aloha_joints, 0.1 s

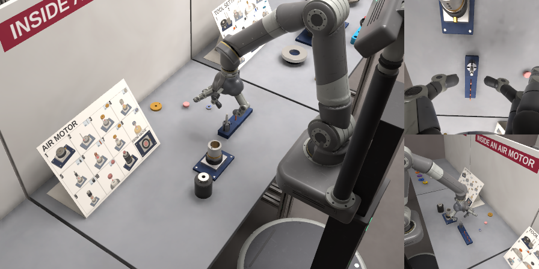R joints 9 10 5 125 -15 52 -17, 469 -29 131, -1 0 -100, 100 0 -1, 52, tips 0 -39 161, 30 125 157, 0 36 163, -30 124 157. Torso joints 750. Base. Camera -190 1100 1311, 40 -58 -71, -82 -57 1
[0.158, 0.178, 0.090, 2.187, -0.257, 0.912, -0.301, 0.34, 0.000, -0.039, 0.161, 0.030, 0.125, 0.157, 0.000, 0.036, 0.163, -0.030, 0.124, 0.157, 0.750, 0.000, 0.000, 0.000]

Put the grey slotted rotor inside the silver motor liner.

[0.157, 0.180, 0.090, 2.194, -0.258, 0.893, -0.297, 0.34, 0.000, -0.039, 0.161, 0.030, 0.124, 0.157, 0.000, 0.037, 0.163, -0.030, 0.124, 0.157, 0.750, 0.000, 0.000, 0.000]
